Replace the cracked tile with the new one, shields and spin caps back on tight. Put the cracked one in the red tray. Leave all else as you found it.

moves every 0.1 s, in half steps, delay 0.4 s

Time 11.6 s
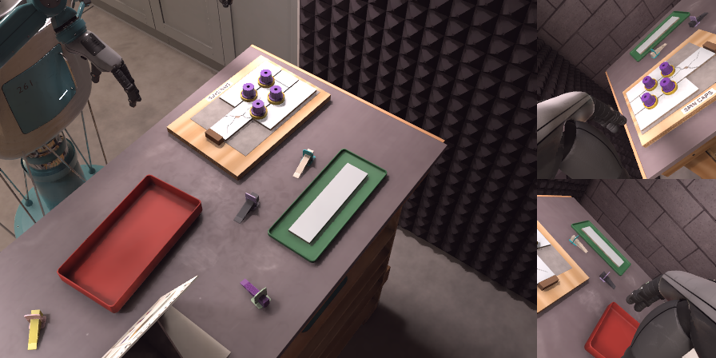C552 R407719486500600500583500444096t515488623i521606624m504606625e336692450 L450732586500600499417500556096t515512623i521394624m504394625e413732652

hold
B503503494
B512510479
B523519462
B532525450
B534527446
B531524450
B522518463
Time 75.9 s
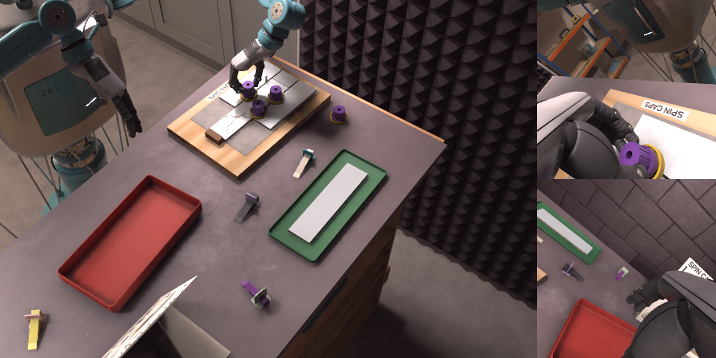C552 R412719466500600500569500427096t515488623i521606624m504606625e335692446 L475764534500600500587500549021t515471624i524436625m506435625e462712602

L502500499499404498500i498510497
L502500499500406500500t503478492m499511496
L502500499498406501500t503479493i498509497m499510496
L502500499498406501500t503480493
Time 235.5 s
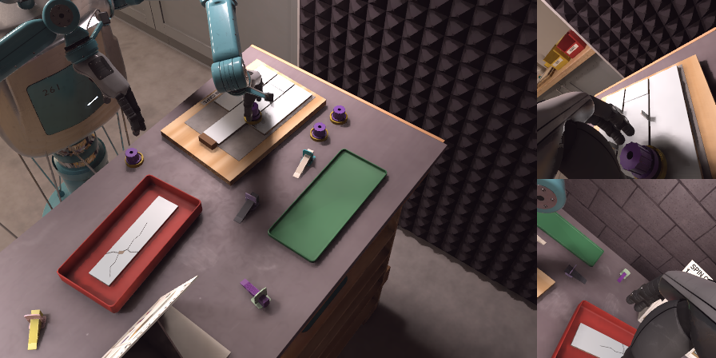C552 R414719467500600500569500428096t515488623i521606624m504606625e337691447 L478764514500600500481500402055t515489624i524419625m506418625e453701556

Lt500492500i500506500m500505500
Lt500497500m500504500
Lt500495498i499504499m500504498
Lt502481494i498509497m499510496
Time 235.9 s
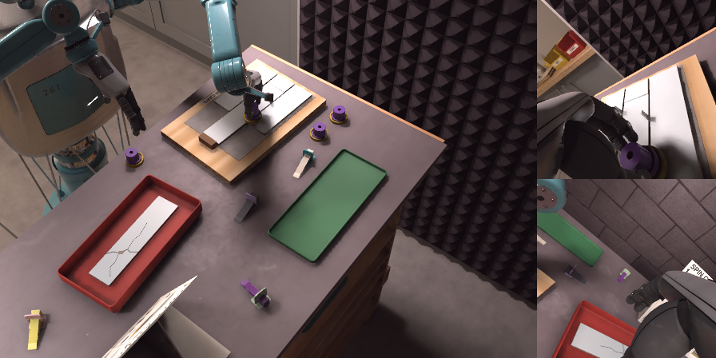C552 R414719467500600500569500428096t515488623i521606624m504606625e337691447 L478764514500600500481500402028t515475624i524432626m507433625e453701556

Lt503472489i498513495m499514493
L500500500500504500500t502475491i498511496m499512495
L500500500500528500500i498512496m500513495e500486515
L500498500500558500500
L501498502500584500500t501478493m500512496
L502500499500600500500t501480494i499510497m499511496e510468562
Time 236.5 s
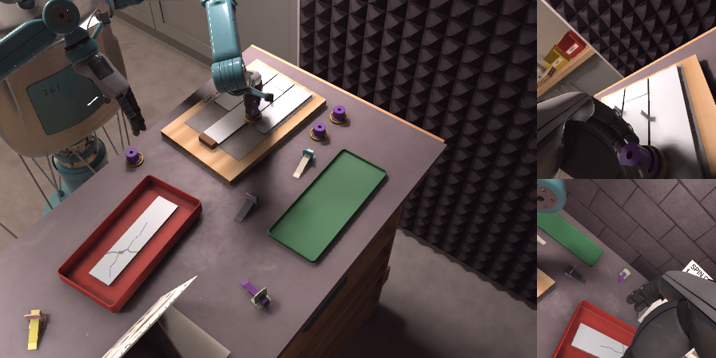C552 R414719467500600500569500428096t515488623i521606624m504606625e337691447 L478764514500600500481500402021t516472624i524436625m506436625e453701556

L502500499500606500500t500482494i499509497m499510496
L500500500500606500500t500484495i499507498m500509497
L500500500499606502500t500486496i499506499m500508497e525514601
L502498501499608502500
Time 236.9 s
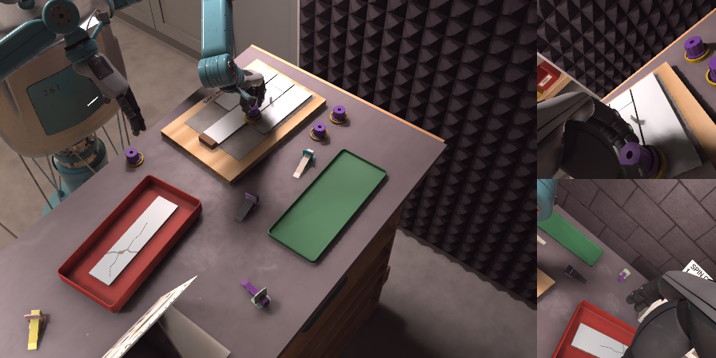C552 R414719467500600500569500428096t515488623i521606624m504606625e337691447 L478764514500600500445500416021t516472624i524436625m507436625e455698562

L500500500498608501500m500508497
L500500500500606500500t500486496m500507497e514550604
L501500502501606502500i499505498
L501500502500606500500
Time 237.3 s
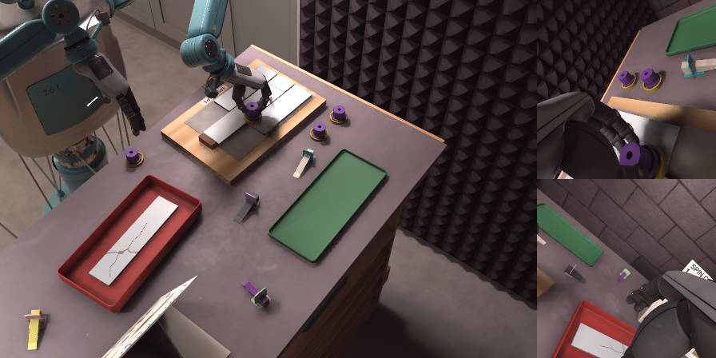C552 R414719467500600500569500428096t515488623i521606624m504606625e337691447 L478764514500600500402500480021t515472624i524436625m506436625e458696579

L501500502500598500500i499506498
L502500501501588502500t500484496i499508498m500509497e496518530
L502500499499584502500t500482495i499509498m500510496
L502500499499582502500e508532500
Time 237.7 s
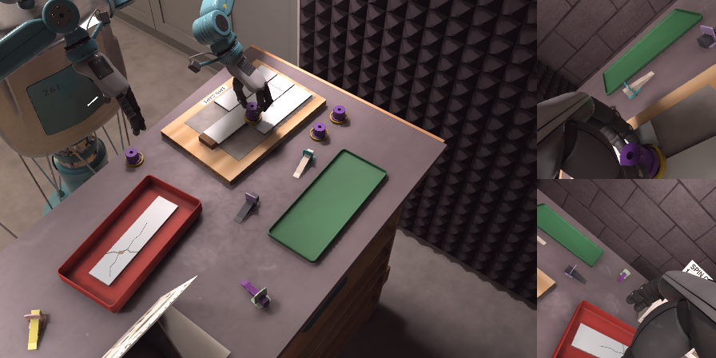C552 R414719467500600500569500428096t515488623i521606624m504606625e337691447 L478764514500600501418499557022t515473624i524436625m506436625e461705601

L502500501501582502500t500483495i498508498
L501500502501588502500t500484496i498507498m499509497
L500500500501596502500t499486496m499508497
L502500499501600502500t499487496i499507498
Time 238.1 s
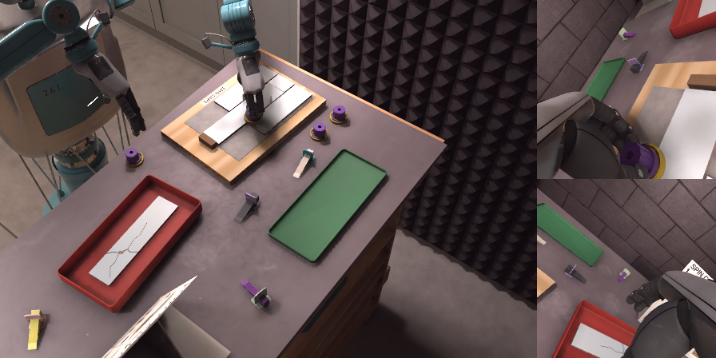C552 R414719467500600500569500428096t515488623i521606624m504606625e337691447 L478764514501600500472500596021t515472624i524436625m507436625e461710609

L502500499502606501500t499488497i499507498
L500500500502608501500t499489497i499507498m500508497e504504386
L500500500502608501500
L500500500502608501500i499507498
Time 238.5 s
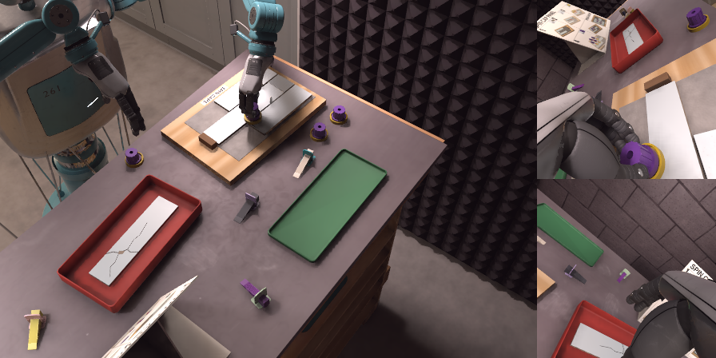C552 R414719467500600500569500428096t515488623i521606624m504606625e337691447 L478764514501600500536500593021t516472624i524436626m506435625e464716602

L500500500502608501500m500508497
L499500498502594501500e467490393
L498500499502572501500e466466418
L498500499502558499500e466456435
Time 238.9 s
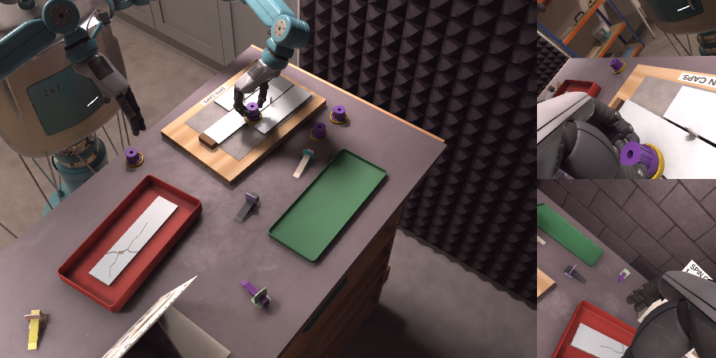C552 R414719467500600500569500428096t515488623i521606624m504606625e337691447 L478764514501600499591499541022t516472624i524435626m506435625e465718580

L500498500502552499500e465460444
L500498500502542499500t499487496e471472452
L500498500502522499500t500486496m499508497
hold
